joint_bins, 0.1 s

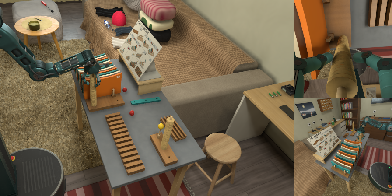R joints 2 20 89 34 -86 127, 527 52 986, 0 0 -100, -55 -83 -1, 44, tips 0 -30 152, 26 15 152, -26 15 152. Torso joints 832. Base. Camera 237 -1200 2014, 36 66 -66, 91 -39 11

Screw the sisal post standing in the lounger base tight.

129 137 113 136 108 94 62 128 130 128 126 127 128 130 127 128 128 128 128 128
